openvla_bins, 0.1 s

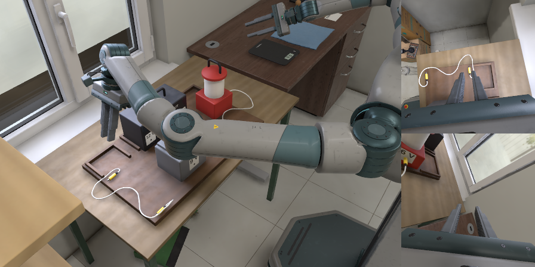R 215 -456 1575, -89 19 42, -20 -98 2, 39. L -294 5 1136, -20 87 45, -78 -42 46, 20. Base. Camera 1741, -2 -72 -69

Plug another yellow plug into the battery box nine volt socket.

128 128 127 128 128 128 77 128 128 127 128 128 128 40 128 128 128
